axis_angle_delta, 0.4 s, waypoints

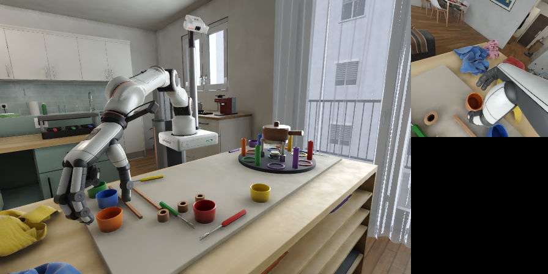R 732 -578 71, 16 7 -98, 39 -92 0, 79, tips 21 16 176, 34 117 178, 9 116 178, -14 57 94, -31 56 84. Base. Camera 1232 -634 315, -81 55 -20, 57 82 -3

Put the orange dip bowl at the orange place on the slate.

position: 0.1 0.1 -0.1; gripper: 7.7; thumb: 0.0 0.3 0.0; index: 0.0 -0.3 0.0; middle: 0.0 -0.3 0.0; ring: 0.0 0.0 0.0; little: 0.1 0.0 0.0
base: 0.0 0.0 0.0
